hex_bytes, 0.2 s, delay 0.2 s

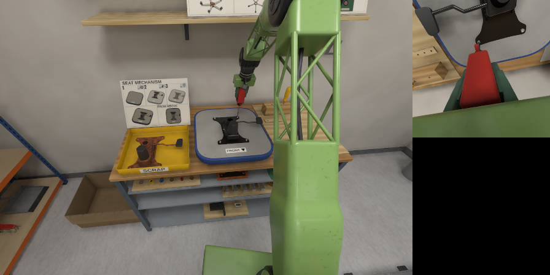R 204 520 902, -2 98 19, -99 0 -12, 41. Base. Camera 1535, 0 69 72, 100 0 0

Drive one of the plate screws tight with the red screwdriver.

804803802800800800B18800800800
